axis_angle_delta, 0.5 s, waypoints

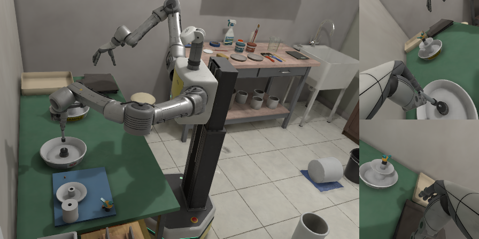R 490 -463 234, 0 0 -100, 100 0 0, 104, tips 9 -10 133, 25 112 135, 7 113 135, -11 113 131. L 689 174 185, 1 -1 -100, -33 94 -2, 1, tips 16 -37 135, 17 -59 136, 7 -49 68, -11 -46 60. Base. Camera 522 1380 1008, -26 -81 -53, -97 21 15

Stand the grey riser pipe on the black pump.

right position: 0.0 0.0 0.0
left position: 0.0 -0.2 -1.7; rotation: 1.00 0.05 0.00 0.5; gripper: 0.0; thumb: -0.1 -1.4 -0.4; index: 0.2 1.4 -0.5; middle: 0.0 0.1 0.0; ring: 0.0 0.0 0.0
base: 0.0 0.0 0.0
